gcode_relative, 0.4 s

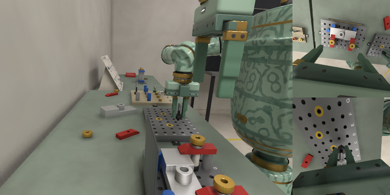R 390 -13 48, 0 -1 -100, -100 6 0, 23. L 446 309 223, -1 0 -100, -8 -100 0, 110. Base. Camera 582 596 269, -11 -96 -25, -99 10 6

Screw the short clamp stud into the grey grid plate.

T1 G91 G1 X-0.1 Y2.8 Z-4.8 A0.0 B-0.1 C0.3 S0.0
M100 (base) -0.2 -0.3 0.0
